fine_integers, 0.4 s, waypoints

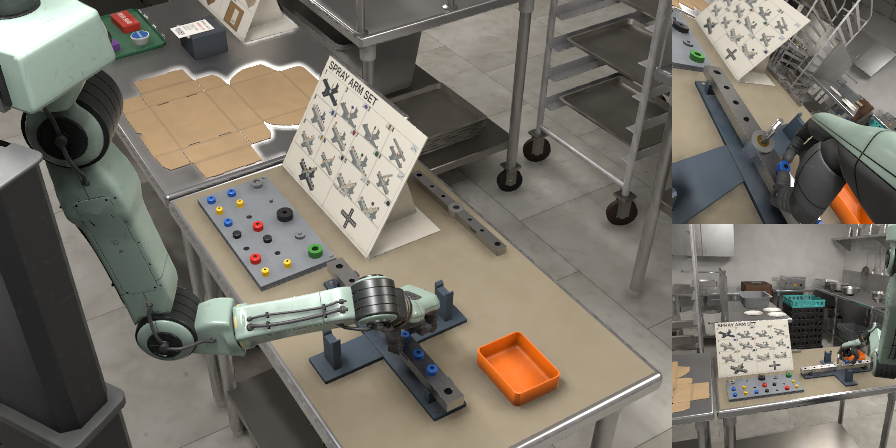R 418 -348 55, 7 -1 -100, 100 -6 7, 5, tips 22 39 128, 24 72 130, 8 54 76, -13 52 67. Base. Camera -636 -864 1265, 66 42 -62, 50 -86 -4
41763,-34784,5524,22490,21143,678,484,2222,3927,12814,2402,7219,13002,806,5423,7555,-1345,5225,6694,0,0,0

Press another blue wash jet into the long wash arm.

41758,-34787,4927,22409,21176,827,0,2403,5284,12254,2615,6021,12415,808,5340,7606,-1343,5229,6687,0,1,-4
